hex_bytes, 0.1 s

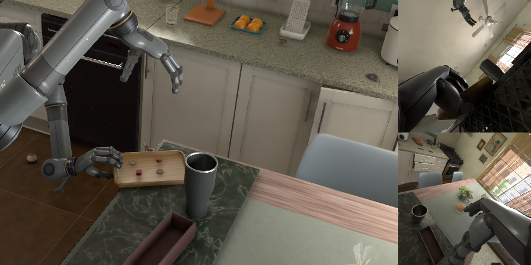R -52 657 1188, 0 100 0, 100 0 -5, 96, tips 17 -13 122, 29 106 124, 6 107 125, -18 107 121. L -167 1204 1547, 97 24 -7, -24 97 11, 38, tips 17 -19 124, 26 -74 125, 6 -74 124, -15 -74 121. Camera 2175, 5 55 83, 100 -9 0

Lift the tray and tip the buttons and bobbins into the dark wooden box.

8008008008008008000008008008008008008008008008008008008008018028288B78288189B3800800800800800800800800800800800800
